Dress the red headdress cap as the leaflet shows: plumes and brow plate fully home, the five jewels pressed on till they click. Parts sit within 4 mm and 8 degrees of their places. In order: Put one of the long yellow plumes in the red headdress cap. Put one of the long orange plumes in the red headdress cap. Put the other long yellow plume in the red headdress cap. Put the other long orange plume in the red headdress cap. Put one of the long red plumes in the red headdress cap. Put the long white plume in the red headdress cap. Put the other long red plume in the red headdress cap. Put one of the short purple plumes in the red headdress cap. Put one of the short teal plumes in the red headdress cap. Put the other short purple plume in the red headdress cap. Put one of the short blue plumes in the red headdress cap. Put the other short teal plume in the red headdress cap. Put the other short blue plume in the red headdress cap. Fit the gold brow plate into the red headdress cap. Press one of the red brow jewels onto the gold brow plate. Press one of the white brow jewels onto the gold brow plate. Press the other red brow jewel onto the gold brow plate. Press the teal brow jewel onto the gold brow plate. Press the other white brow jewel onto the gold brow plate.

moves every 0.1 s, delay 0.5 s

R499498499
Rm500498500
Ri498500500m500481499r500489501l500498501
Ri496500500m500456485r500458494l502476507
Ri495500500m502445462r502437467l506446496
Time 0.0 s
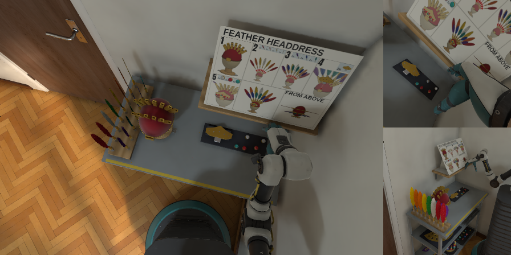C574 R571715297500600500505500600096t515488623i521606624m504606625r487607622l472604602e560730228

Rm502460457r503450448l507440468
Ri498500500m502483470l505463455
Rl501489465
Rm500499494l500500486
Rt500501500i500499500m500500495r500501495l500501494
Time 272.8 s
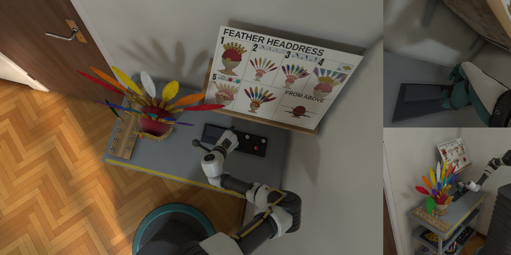C574 R547771319509594532571471564017t517524606i517569608m507543574r490540566l479540559e570683244

R524507502497516507500
R525508502498516506500
R525510503500513504500
R523512503500509502500
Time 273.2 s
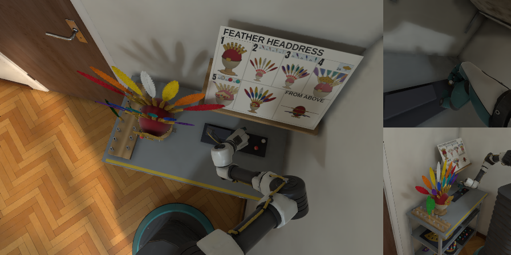C574 R556775320503597524586485549017t517524606i517569608m507543574r490540566l479540559e570675252

R515514501500505500500
R506512500
R501506499
hold
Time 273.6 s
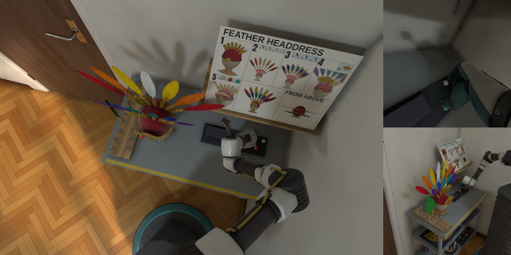C574 R568779321498598520596496528017t517524606i517569608m507543574r490540566l479540559e569676253

hold
hold
hold
hold
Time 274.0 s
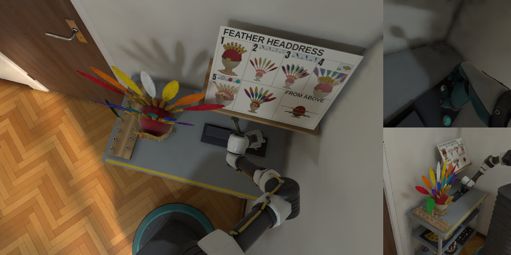C574 R573785322498598520598497522017t517524606i517569608m507543574r490540566l479540559e567685248

R499497500
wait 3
R498502499
R497506499501500499500
R497507499
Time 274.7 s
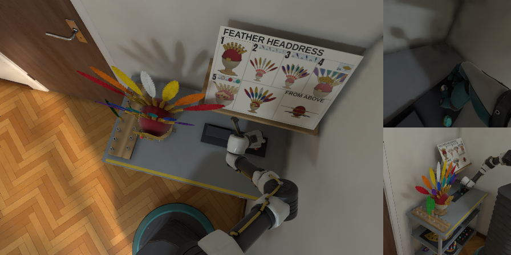C574 R573785322499598521597497522017t517524606i517569608m507543574r490540566l479540559e567685248

R498507499
R499505500
R499503499
hold
